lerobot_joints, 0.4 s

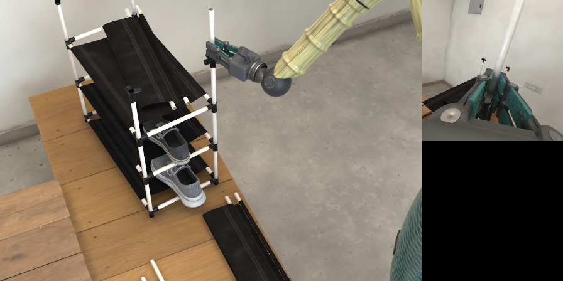R joints 146 33 8 119 4 68 -34, 846 -409 672, 95 -30 2, -30 -95 1, 13. Torso joints 592. Camera 288 923 1872, 26 -61 -75, -93 -37 -2
{"j1.pos": 145.9, "j2.pos": 33.2, "j3.pos": 8.1, "j4.pos": 119.3, "j5.pos": 3.7, "j6.pos": 68.4, "j7.pos": -33.8, "grip.pos": 11, "t1.pos": 592.2}

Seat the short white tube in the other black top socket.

{"j1.pos": 146.6, "j2.pos": 33.0, "j3.pos": 7.8, "j4.pos": 119.6, "j5.pos": 4.1, "j6.pos": 67.9, "j7.pos": -34.2, "grip.pos": 0, "t1.pos": 592.2}
